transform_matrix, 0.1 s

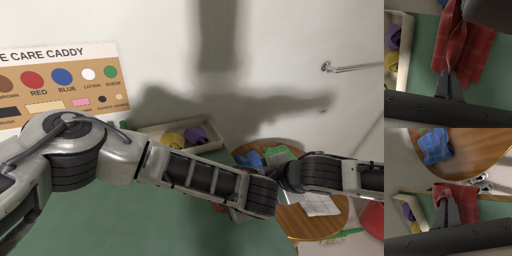R 423 -267 824, 58 8 -81, -80 -11 -59, 3. L 406 -148 823, 60 2 -80, -79 -17 -59, 4. Base. Head -10 37. Camera 125 -15 1265, 79 -14 -60, -17 -99 0
right matrix: 0.141 -0.800 0.583 0.423 -0.990 -0.114 0.082 -0.267 0.000 -0.588 -0.809 0.824; gripper: 0.003
left matrix: 0.145 -0.790 0.596 0.406 -0.986 -0.167 0.019 -0.148 0.085 -0.590 -0.803 0.823; gripper: 0.004
base: 0.000 0.000 0.000
head: -0.173 0.647

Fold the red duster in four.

right matrix: 0.141 -0.792 0.594 0.417 -0.990 -0.113 0.085 -0.268 0.000 -0.600 -0.800 0.814; gripper: 0.006
left matrix: 0.144 -0.783 0.605 0.400 -0.986 -0.166 0.019 -0.148 0.085 -0.599 -0.796 0.814; gripper: 0.000
